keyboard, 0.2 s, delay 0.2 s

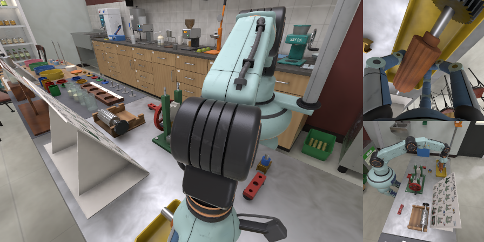R 29 356 126, -2 100 -6, -65 -6 -76, 36, tips 0 -46 147, 7 15 139, -7 15 139. Base. Camera 424, -1 52 85, 100 1 0

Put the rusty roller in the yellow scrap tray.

> f14 x14 thumb 0 -5 3 index 1 3 2 middle -1 3 2
